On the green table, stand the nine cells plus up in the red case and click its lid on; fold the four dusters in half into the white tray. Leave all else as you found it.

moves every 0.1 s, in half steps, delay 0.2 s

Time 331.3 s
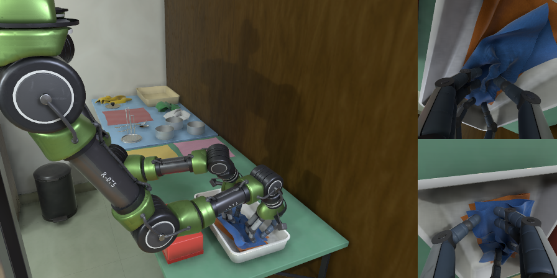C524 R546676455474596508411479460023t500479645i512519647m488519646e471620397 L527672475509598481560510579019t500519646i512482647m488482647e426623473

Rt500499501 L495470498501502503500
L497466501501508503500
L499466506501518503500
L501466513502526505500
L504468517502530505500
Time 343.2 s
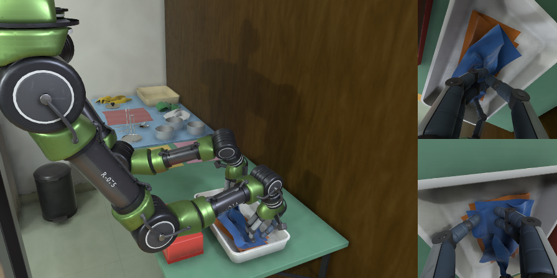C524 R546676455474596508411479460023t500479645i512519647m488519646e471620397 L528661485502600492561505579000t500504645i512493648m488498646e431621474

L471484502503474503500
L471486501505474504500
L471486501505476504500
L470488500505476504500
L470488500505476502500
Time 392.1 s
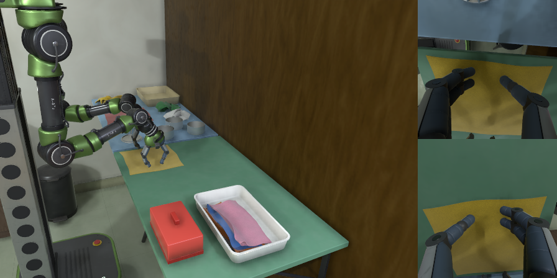C524 R445675573498600500408498460044t500469646i512530647m488530646e368630506 L424675619498600500592502540043t500531646i512470647m488470646e323630613

L498508499
hold
hold
hold
L498500499
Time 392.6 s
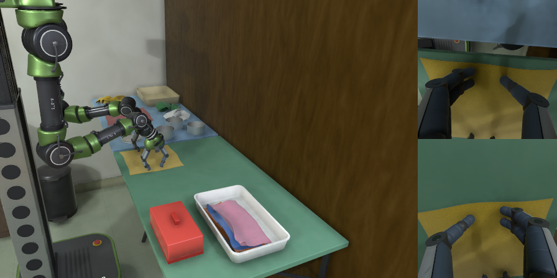C524 R445678573498600500408498460044t500469646i512530647m488530646e368630506 L424678619499600499592501540043t500531646i512470647m488470646e322630613

R498502499 L498502499
L498504499
R498504499 L498506499
hold
R498504499 Lt500501500
R498506499
hold
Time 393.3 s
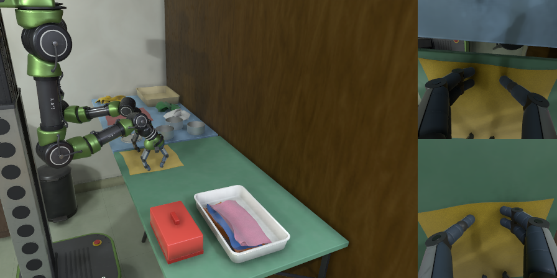C524 R444678573498600500408499460044t500469646i512530647m488530646e368630506 L424678619499600500592501540043t500530645i512470647m488470646e322630613

Lt500501500
R498504499
Ri500499500 Li500499500
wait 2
Rt500505500i500495500m500495500 Lt500496500i500504500m500505500
L498506499
hold
R498506499t500505500m500496500 Lt500501500i500505500m500505500
Rt500505500i500495500m500496500 L496504498t500501500m500505500
Rt500506500i500499500m500496500
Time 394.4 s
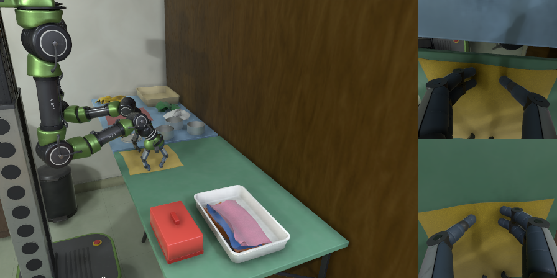C524 R444678573499600500408499461039t500472646i512530647m488525646e368630506 L424678620499600500592501540040t500530645i512472647m488475646e322630613

R498504499m500496501 Li500505500m500505500
Rt500506499m500496500 Li500505500m500504500
Rt500506499m500495500 L500506500m500504500
Rt500506500i500499500m500494500 Li500501499m500505500
Rt500505500 L500504500
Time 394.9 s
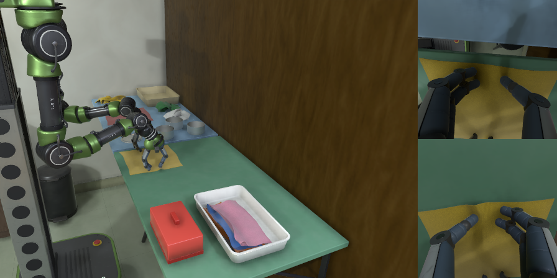C524 R445678573499600500408499460031t500477646i512530647m488520647e368630506 L423678619499600500592501540037t500531645i512473647m488481646e322630613

R500506500t500505500m500495500 Lm500505500
Rt500506500m500494500 Lt500501500i500500501m500505500
R498504499t500506500m500494500 Li500499500m500505500
Rt500506500m500496500 L498504499m500505500
Rt500506499m500499499 Li500499500m500506500
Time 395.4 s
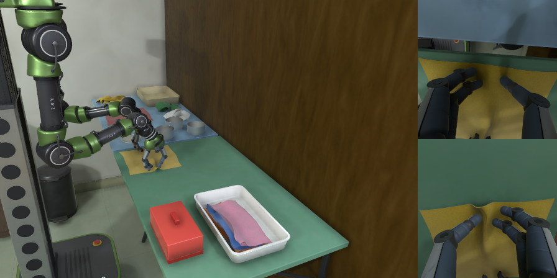C524 R445678573499600500408499460023t500483646i512530647m488515647e368630506 L424678619499600500592501540034t500531645i512474646m488486647e322630613

Rt500506500 Lt500497500i500503500m500504499
Rt500506500 L500506500t500488498i500510498m500509496
Rt500506500 Lt500480494i500516496m500515493
R498506499t500506500 Lt500479493i500516495m500516493
Rt500507499 Lt500484494i500513496m500513495
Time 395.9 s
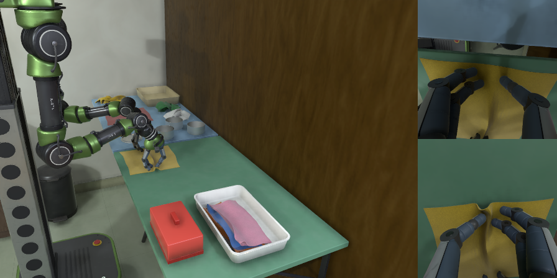C524 R445678573499600500408499460015t500490646i512530647m488513647e368630506 L424679619499600499592501540024t500526644i512479645m488492645e322630613

Rt500507499 Lt500491498i500509498m500509498
R493506497t500509495i500493498m500493498 L498502499t500494499i500507499m500508498
Rt500515491i500486496m500487495 Lt500493499m500508498
Rt500519488i500482495m500482493 L498504499t500492498i500505500m500509497
Lt500492497m500510496
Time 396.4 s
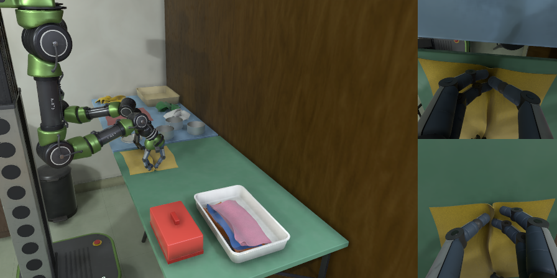C524 R445678573499600500408499460005t500498645i512527646m488512646e368630506 L423679619499600500592501540000t500510640i512495641m488503642e322630613

Ri500492498 L498504499t500491497i500504500m500511496
R501504498i500494499 Li500504499m500511495
R500500500 L500500500t500505505i500495505m500496504
Lt500504505i500496505
Li500497504
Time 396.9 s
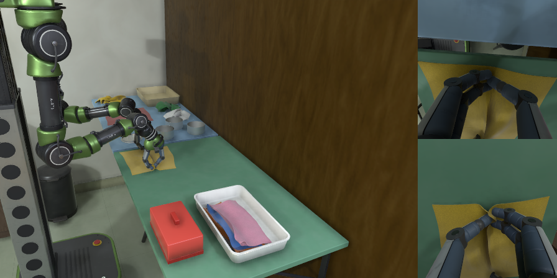C524 R444679573498600500408498460000t500500643i512516643m488512646e368630506 L423679619499600499592501540000t500508641i512499642m488504643e322630613

R500500500 L498504499t500500502i500501502
Lt500498501i500503501
Lt500497501
L498500499i500503500
Rm500482493 L498496499t500495500i500500499m500499500
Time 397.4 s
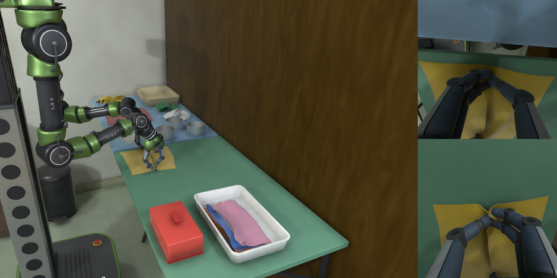C524 R444678573498600500408498461000t500500643i512515644m488512646e368630506 L424678619499600500592501540000t500509645i512497647m488501647e322630613

L499490497t500494500
L499486497i500499500
Lt500495498i500504499m500504498
Lt500488493i500512495m500511494
Lt500481488i500518492m500517491
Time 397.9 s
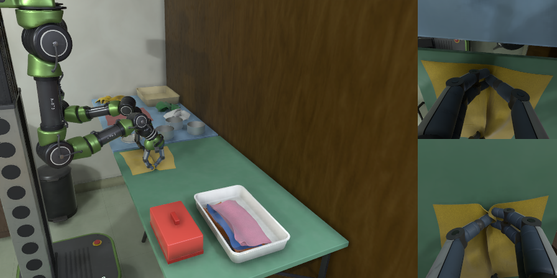C524 R444679573498600500408498460000t500500643i512515644m488512646e368630506 L424677619499600500592501540000t500505646i512495647m488498648e322630613

Lt500480487i500518491m500518490
Lt500502501i500498500m500497500
Lm500496500
hold
Lt500499499i500501499m500500499
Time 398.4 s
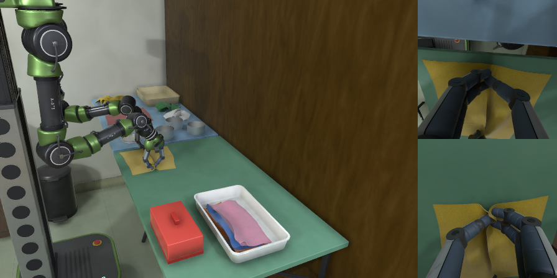C524 R444679573498600500408498461000t500500643i512515644m488512646e368630506 L424676619499600499592501540000t500504645i512497647m488498647e323630613

Lt500504500i500496500m500496500
L497498497t500516501i500486501m500483501
Lt500524501i500474500m500478500
L496498494t500522500m500475500
Lt500516500i500483500
L496496494
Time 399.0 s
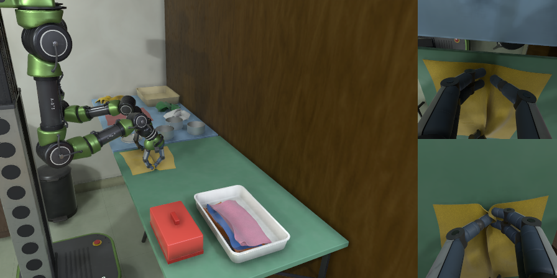C524 R444679573498600500408498460000t500500643i512515644m488512646e368630506 L424676619499600499592501540024t500521646i512480647m488481647e322630613

Li500496500
L496496494
hold
L498498495
hold
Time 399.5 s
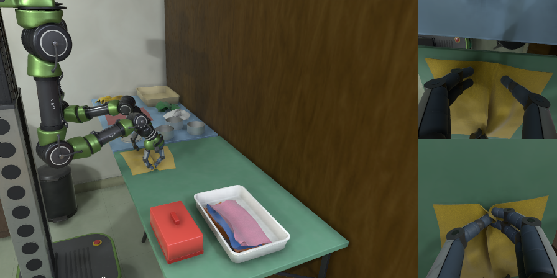C524 R444679573498600500408498460000t500500643i512515644m488512646e368630506 L423676618499600500592501540048t500533646i512468647m488468647e322630613

L499498497
hold
hold
L498502499
L499508497
L499512497
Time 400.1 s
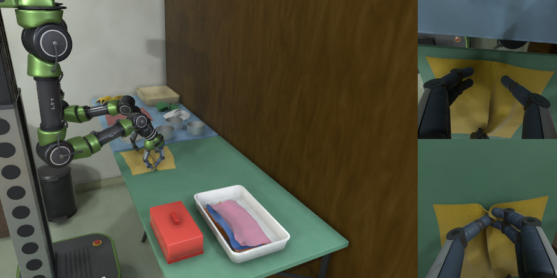C524 R444679573498600500408498461000t500500643i512515644m488512646e368630506 L423676617499600499592501540048t500533646i512468647m488467647e322630613

L500512500
L500508500
hold
hold
L498500499
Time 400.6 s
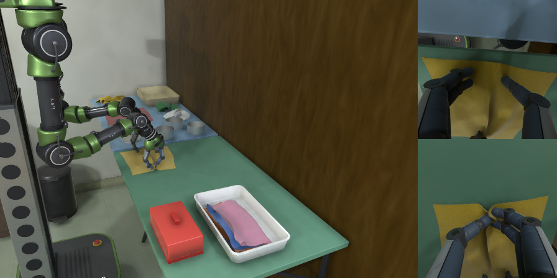C524 R444679573498600500408498460000t500500643i512515644m488512646e368630506 L423678617499600499592502540048t500533646i512468647m488467647e322630613

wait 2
L498500499
L498502499
L498504499
L498504499
L498506499
hold
L498504499t500501500
